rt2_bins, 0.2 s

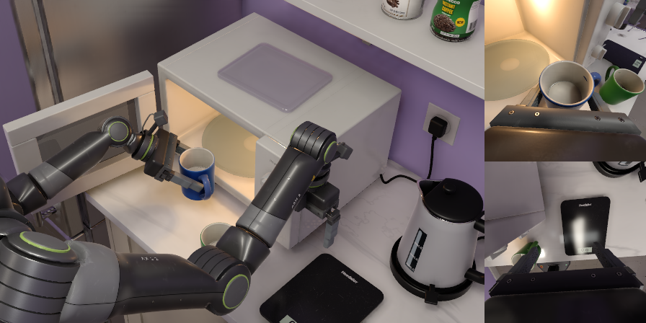R 641 -235 188, 0 0 -100, 0 -100 0, 110. L 638 71 120, 57 -62 -54, -74 -67 0, 78. Camera -86 -776 1199, 52 51 -69, 71 -71 1

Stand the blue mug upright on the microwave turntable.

0 128 128 128 128 128 128 0 129 128 128 128 128 128 115
